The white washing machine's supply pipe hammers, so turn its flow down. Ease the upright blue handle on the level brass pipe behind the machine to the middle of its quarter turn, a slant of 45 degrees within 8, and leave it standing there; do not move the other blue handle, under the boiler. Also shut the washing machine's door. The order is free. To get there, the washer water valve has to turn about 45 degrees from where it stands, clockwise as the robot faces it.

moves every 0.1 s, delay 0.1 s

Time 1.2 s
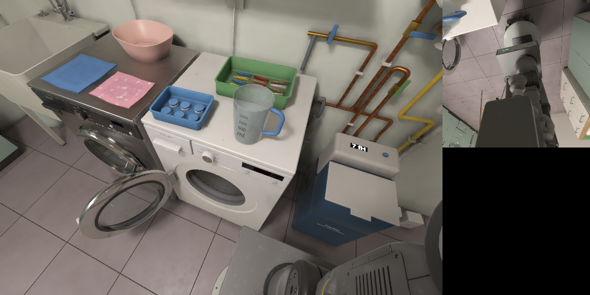C554 R583541317500600500592500460040e553537248

hold
R500498500
R500493500e500493500
R500486500e500484499
R500480500e500479500
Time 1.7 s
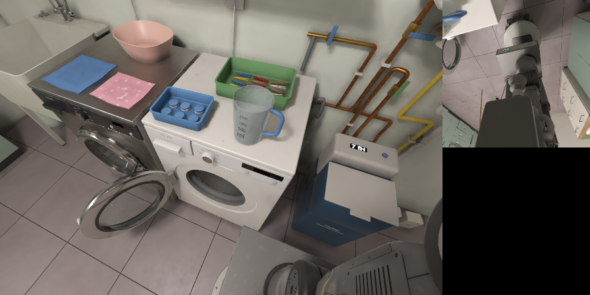C554 R583540317500600500592500460040e554537248

R500475500e501479503
R500475500e501480502
R500477500e500480501
R500478500e500479500
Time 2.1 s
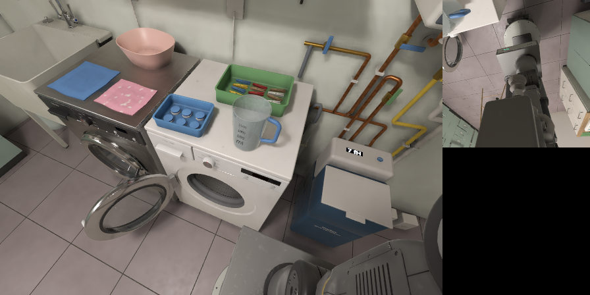C554 R583539317500600501592500460040e554538249

R500479500e500478500
R500479500e500479500
R500478500e500479500
R500478500e500478500
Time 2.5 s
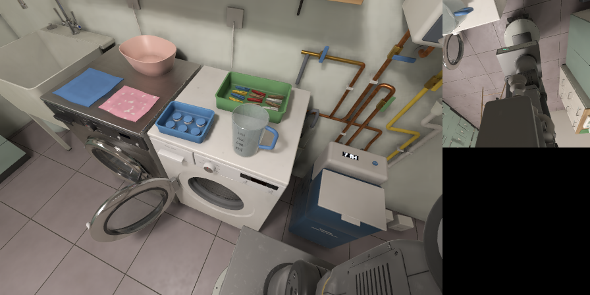C554 R583539317500600501592500460040e554537249

R500479500e500479500
R500482500e499479499
R500487500e498481497
Re499489497
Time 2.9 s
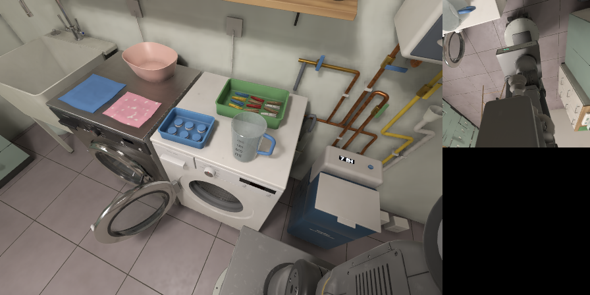C554 R583540317500600500592500460040e553537248

hold
hold
R500499500
hold
R500500501
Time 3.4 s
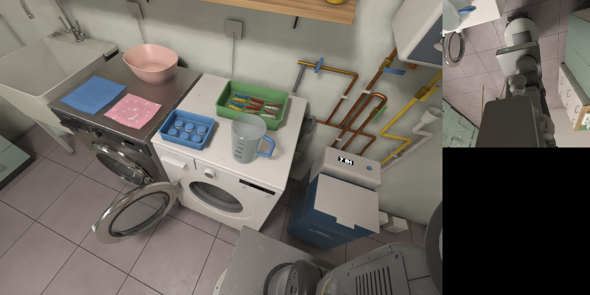C554 R583541317500600500592500460040e553537248

R501506508503500499500
R502514517506499498500
R503523526509499497500
R504529534511499496500
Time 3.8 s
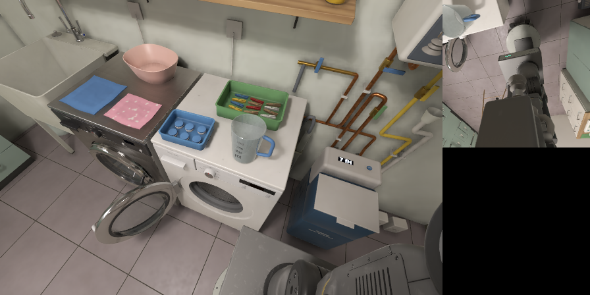C554 R584547324503600508592501461040e553537247

R504533539513499495500
R505535542514499495500
R505535542515499495500
R505536542515499495500
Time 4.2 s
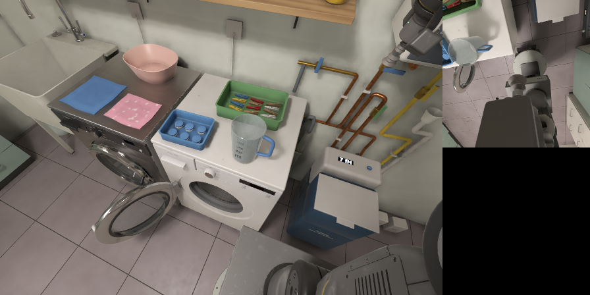C554 R586560339509596525593501462040e553537248

R504535542515499495500
R505535542515498494500
R505536542514498494500
R505536542514499495500
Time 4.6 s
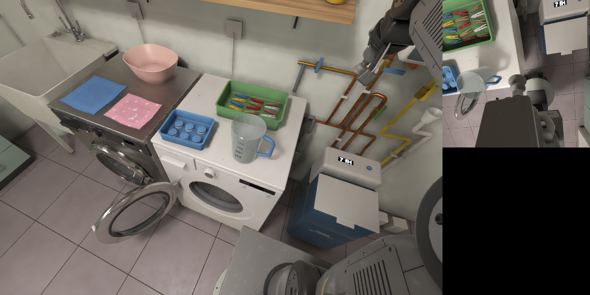C554 R588577360516586548594502465040e554537253

R505535542515499495500
R505535542516499494500
R505533543517498494500
R506531543517498494500
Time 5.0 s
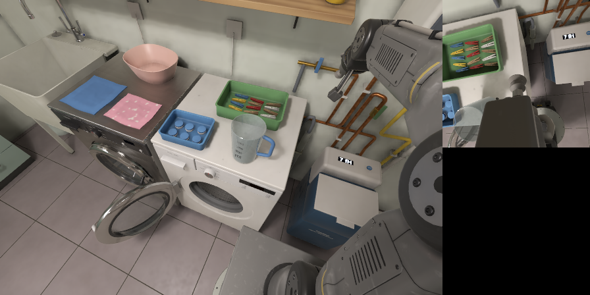C554 R590592379521572566595502468040e557539263

R507529542517499494500
R506527542515499495500
R506525543512499496500
R507523543509499497500
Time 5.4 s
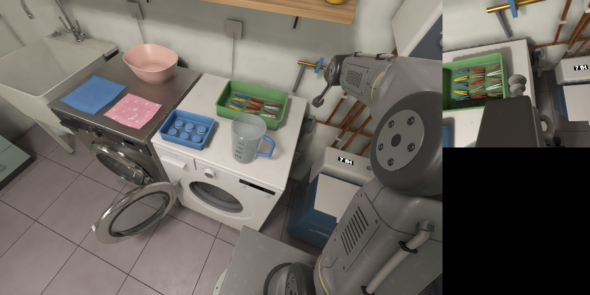C554 R593603395525556579595502469040e559543274

R507522544508499497500
R507521545508499497500
R508519546509499497500
R508517546509499496500
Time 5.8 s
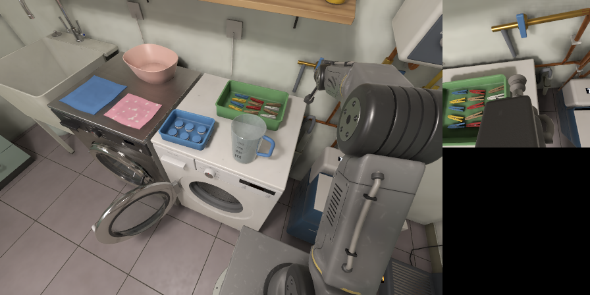C554 R596613416525543586596501471040e560558297

R508516545509500496500
R507514543509500497500
R506510534507499498500
R505507523505499498500
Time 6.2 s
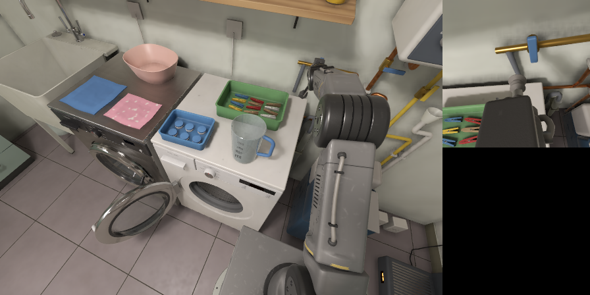C554 R599619433527533591596500472040e560570308

R503503512
hold
hold
hold
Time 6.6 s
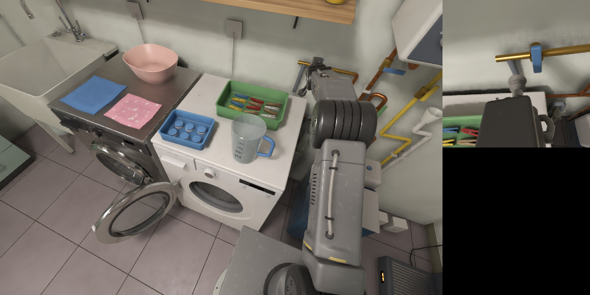C554 R600620437526530592596500472040e562577313

R503500509504500499500
R507500517507500498500
R509501523509500497500
R510499526510500497500
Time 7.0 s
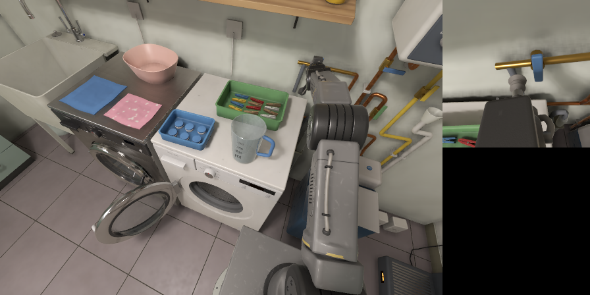C554 R602620442527523594596500472040e563582315

R511499527511500497500
R510500524510500497500
R508500516508500498500
R507500508505500499500
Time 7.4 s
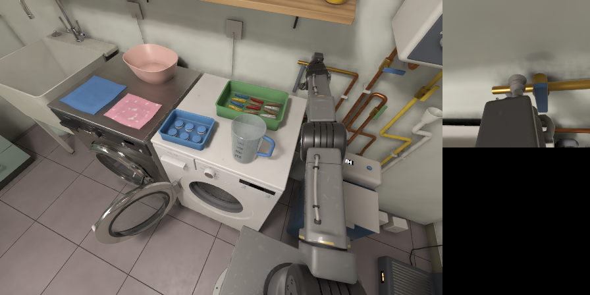C554 R606620453528508596596500472040e567603322

R509499502
R510499498
R511498497
R512498496
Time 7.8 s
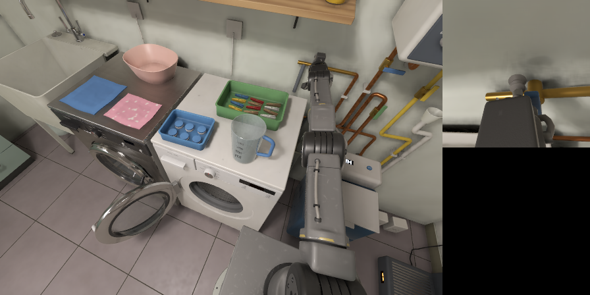C554 R610620454528505596596500472040e572613322

R515498494
R518499492
R522500491
R523502491
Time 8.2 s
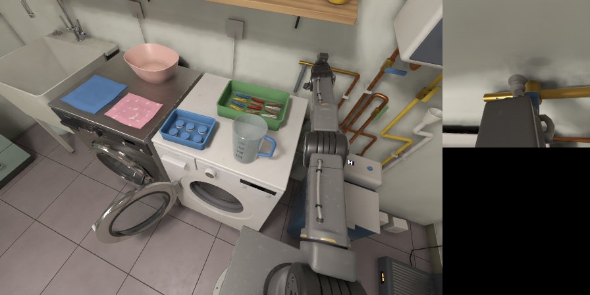C554 R612620453528504596596500472040e573612322

R523504490
R522505490
R519505491
hold
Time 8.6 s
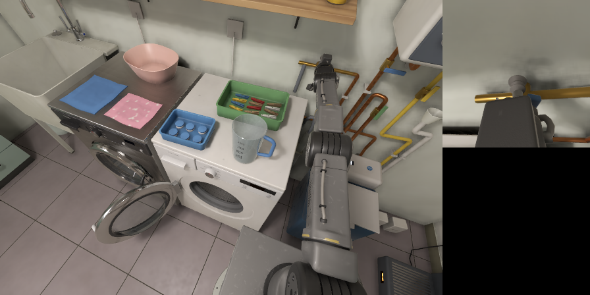C554 R616620452529504596596500471040e575612321

hold
hold
R518507492
R520511491
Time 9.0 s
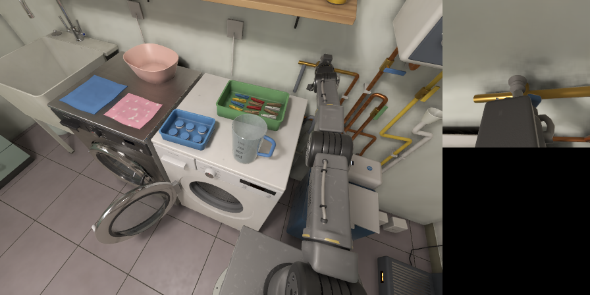C554 R616620452529504596596500471040e575611321

R521514490
R520515491
hold
R515512494
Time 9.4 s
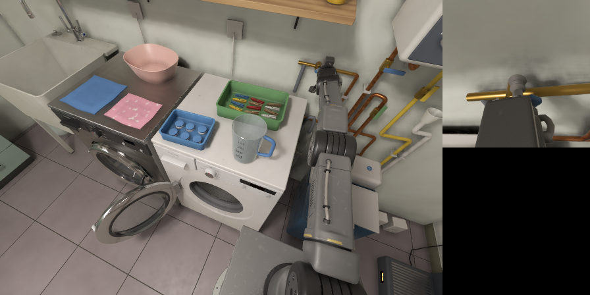C554 R619622451529504596596500471040e577611321

hold
hold
R507505496
R501500497
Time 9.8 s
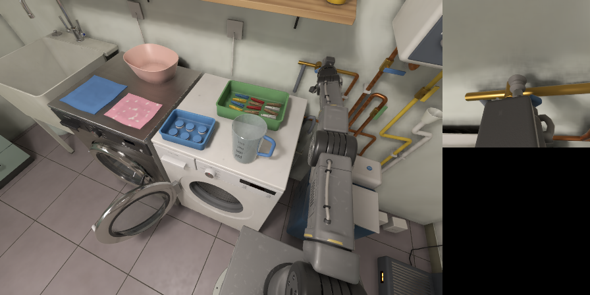C554 R619622450529505596596500471040e577611321

R494494495499498500500
R488491491498498500500
R483490480496499501500
R481493468494499502500
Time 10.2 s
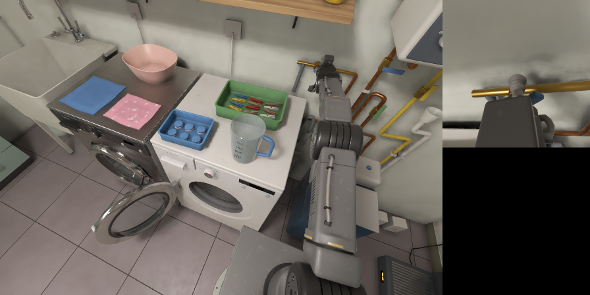C554 R615619447528508596596500472040e573600320

R480491461493499502500
R478490460492499502500
R475487460493498498500
R472484460494496494500
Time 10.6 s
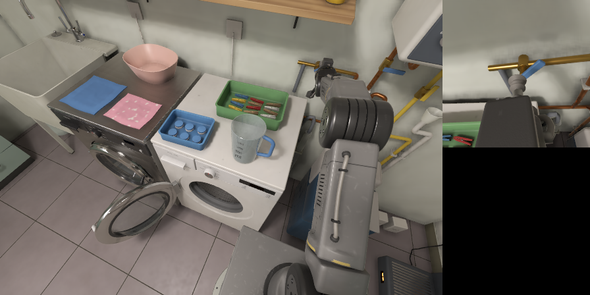C554 R604614428526518595597498474040e563569307

R471481461494494493500
R471480462494494493500
R470479462495494493500
R470479463495495493500
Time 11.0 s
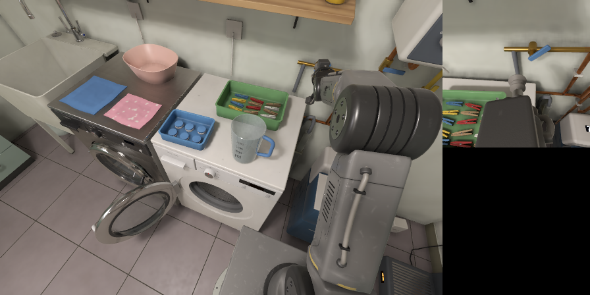C554 R591606411520523595598486483040e557553291

R472480465495495493500
R475483469496495494500
R482487476497497496500
R488492484498498497500
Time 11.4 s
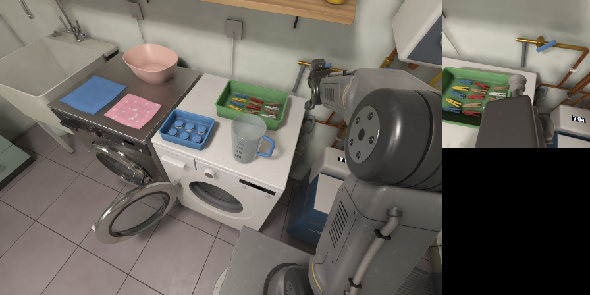C554 R580598397516527595597477490040e552544276

R494496493
hold
hold
hold
B500500505
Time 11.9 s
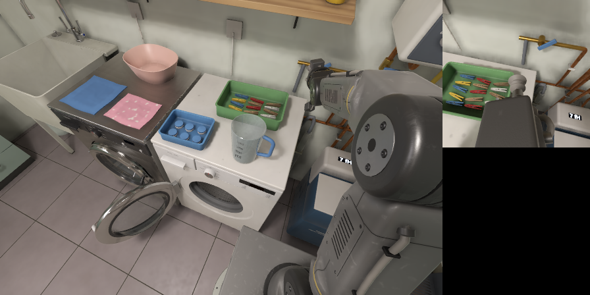C554 R578597395515527595596475492040e552543274

B500500513
B500500523
B500500533
B500500542
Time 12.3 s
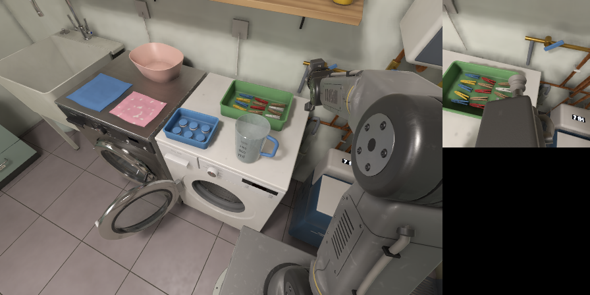C554 R578597395515527595596475492040e551543274

B500500549
B500500556
B500500563
B500500569
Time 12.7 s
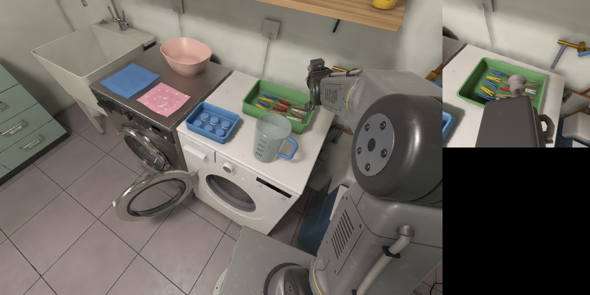C554 R578597395515527595596475492040e551543274

B500500573
B500500576
B500500579
B500500580
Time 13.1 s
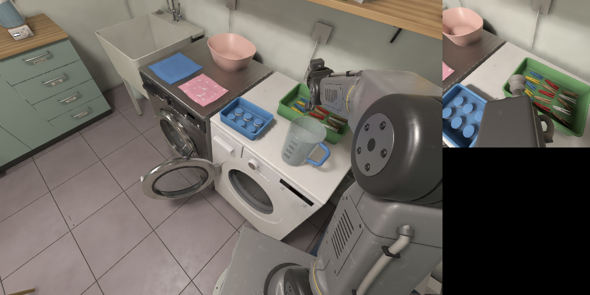C554 R578597395515527595596475491040e551543274

B500500579
B500500578
B500500576
B500500572
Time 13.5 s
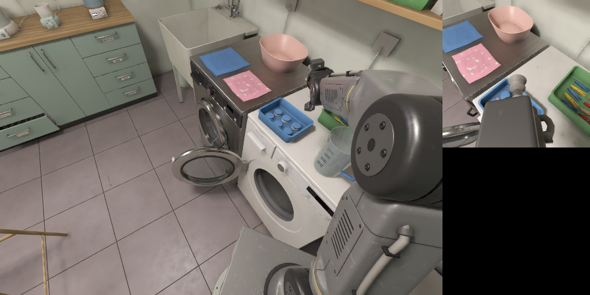C554 R578597395515527595596475491040e552543274

B500500567
B500500561
B500500555
B500500547
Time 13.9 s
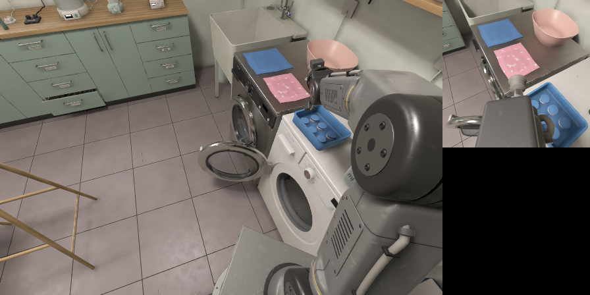C554 R578597395515527595596475491040e551543274

B500500539
B500500530
B500500521
B500500512
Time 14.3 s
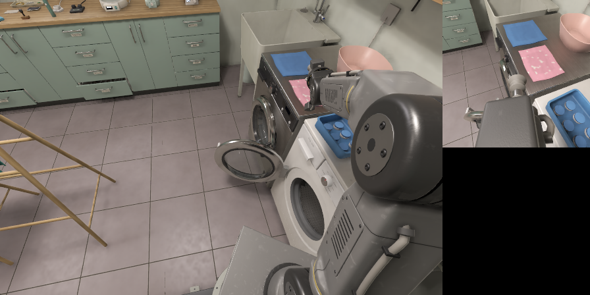C554 R578597395515527595596475491040e552543274

hold
hold
hold
hold
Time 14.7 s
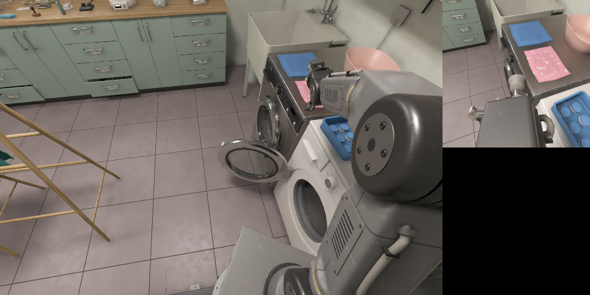C554 R578597395515527595596475492040e552543274

hold
R500503500
R500508500e500508500
R500514500e500515499
R500518500e500520499
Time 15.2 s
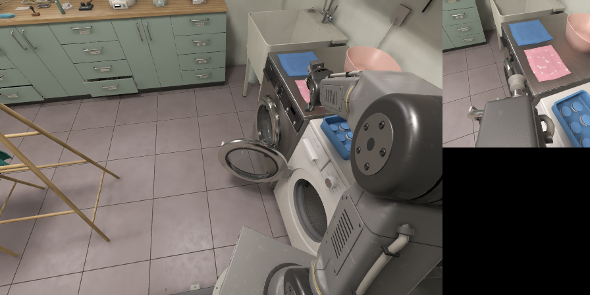C554 R578598395515528595596475492040e552543274

R500522500e500521501
R500526500e500522502
R500525500e500522502
R500522500e500521501
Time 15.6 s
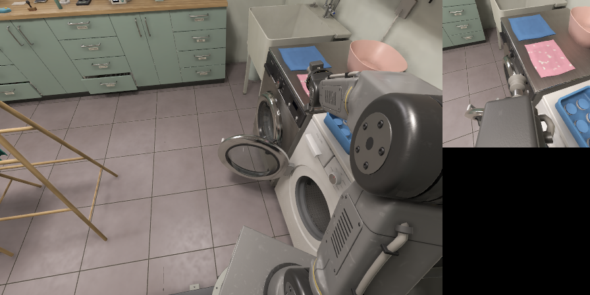C554 R578599395515527595596475492040e552543274

R500520500e500520500
R500520500e500520500
R500519500e500520500
R500519500e500520500
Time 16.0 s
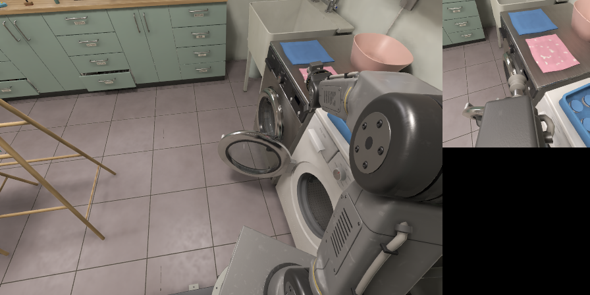C554 R578599395515527595596475492040e552542274

R500520500e500520500
R500521500e500520500
R500520500e500520500
R500519500e500520499
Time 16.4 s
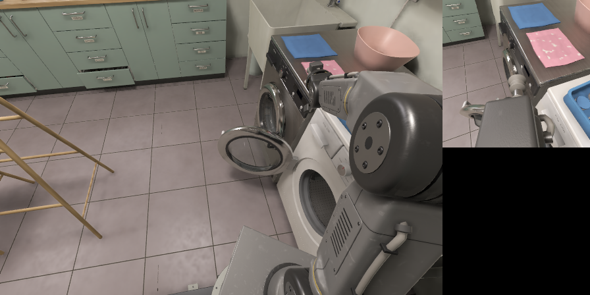C554 R578599395515527595596475492040e552543274

R500520500e500521500
R500520500e500521500
R500520500e500521500
R500518500e500520499
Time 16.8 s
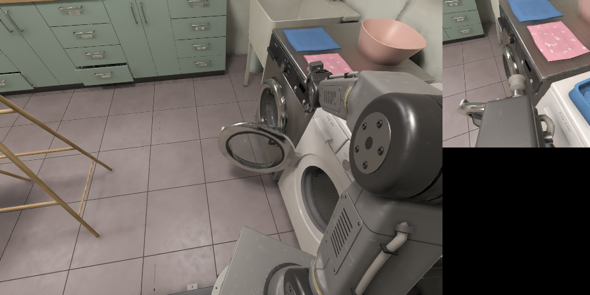C554 R578599395515527595596475492040e552542274

R500513500e500519497
R500507500e500512498
hold
hold
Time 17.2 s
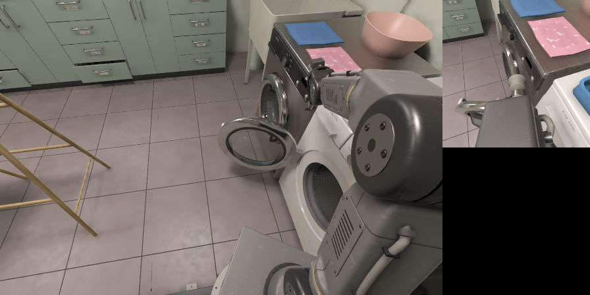C554 R578597395515527595596475492040e552543273

hold
hold
hold
R498508505497499498500
R496517510494497496500
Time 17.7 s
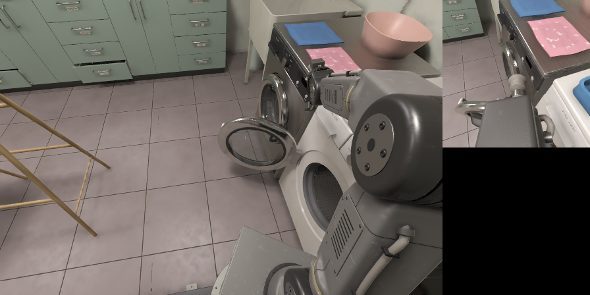C554 R578597396515528595596475492040e552543274

R494527516492495494500
R492532520490494493500
R492536523488493492500
R491538523487492491500
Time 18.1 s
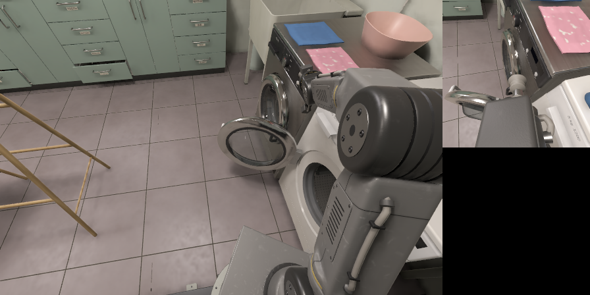C554 R575612405511542590593464506040e554549285

R491539523487492491500
R491538524487493491500
R492537522487493490500
R492537520487492490500
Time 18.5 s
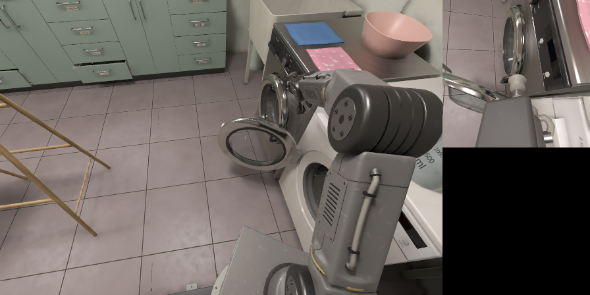C554 R572626414508556583587455522040e558556295

R493535518487492491500
R494533516487493492500
R495533514488493492500
R495534512489493492500
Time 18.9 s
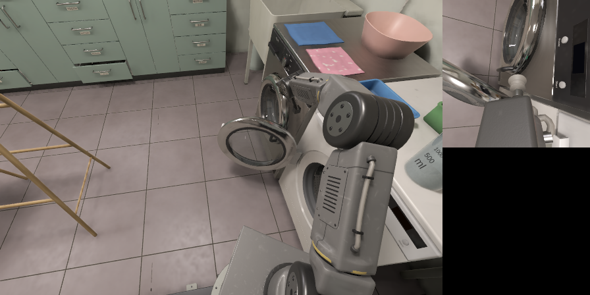C554 R569644422508571569575450543040e567572308

R495538512490494493500
R495543512491495493500
R497546510491495493500
R498545507491495493500
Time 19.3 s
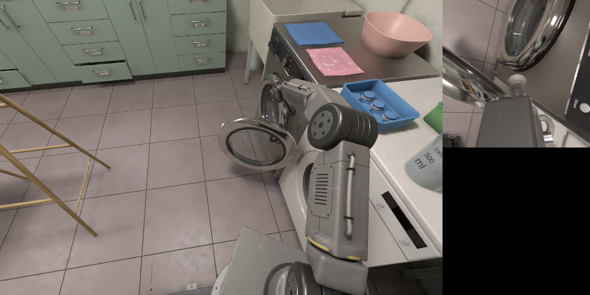C554 R567659427511579560566449555040e567584315

R499543505491495494500
R499539504492495494500
R500531502494496495500
R500521501495497497500
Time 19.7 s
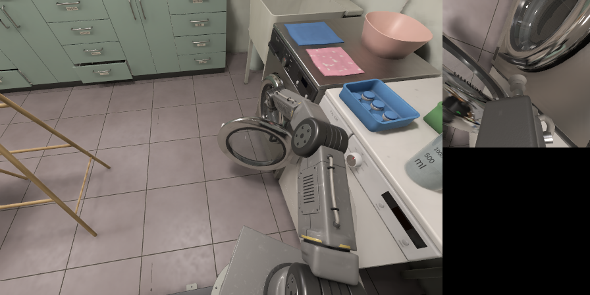C554 R567679429514586549556452567040e564605323

R500510500
R500504500
R500500500
hold
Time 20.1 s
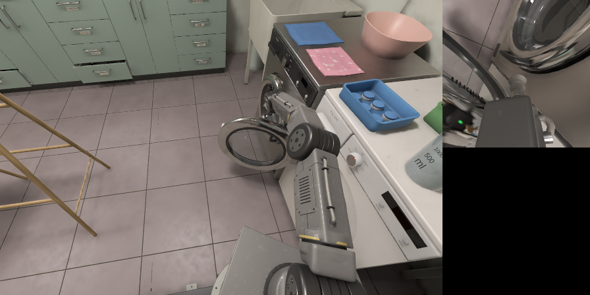C554 R567682429515587548555453569040e563608324

R499499499
R495500491499501499500
R490500483498501498500
R486499479497501498500
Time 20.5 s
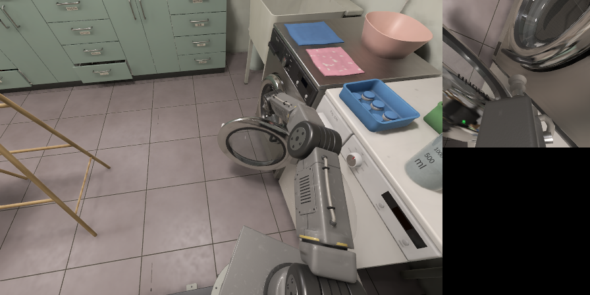C554 R564682425516587546555453569040e562603323

R484500478494501498500
R479500477491502496500
R473501475488503495500
R470502472487503494500
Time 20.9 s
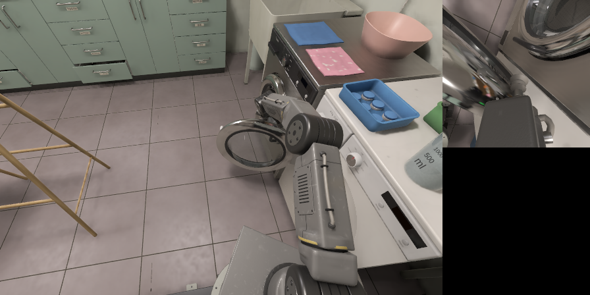C554 R557681417521590537555458572040e558597322

R474502471487504493500
R474503466486504493500
R474504461485504493500
R476505455484504492500
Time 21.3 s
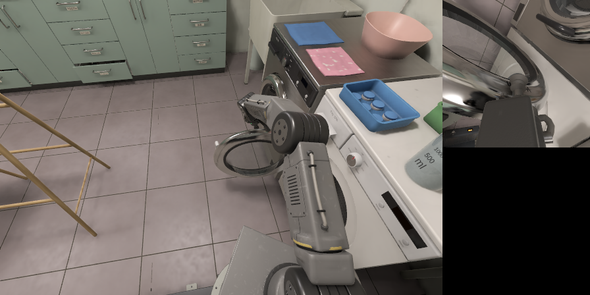C554 R543683400533593514555469577040e546592321

R479506452483504492500
R484508449483504492500e489495497
R489509447484504493500
R494509447484504493500
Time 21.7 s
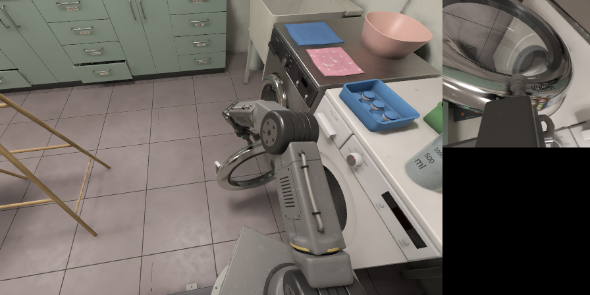C554 R536686378544589489557482580040e541589319

R498510447484505492500
R503511447484505492500
R508511447485504493500
R513511447486502493500
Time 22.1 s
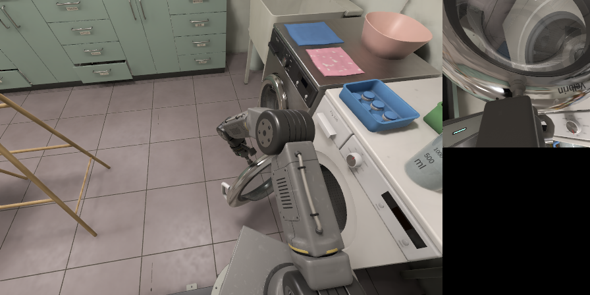C554 R537691354552578466561494579040e538588318

R517510449488500493500
R521509452491498493500
R526509454494495493500
R530508455496492493500
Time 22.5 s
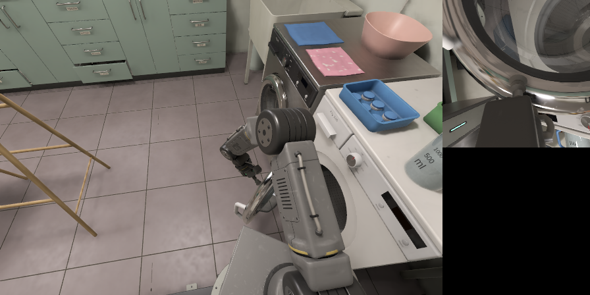C554 R546695332562567458557498582040e538586317

R533508457496491493500
R536508460496492493500e498499499
R539508463497492493500e499504501
R541508466497491493500e497507503
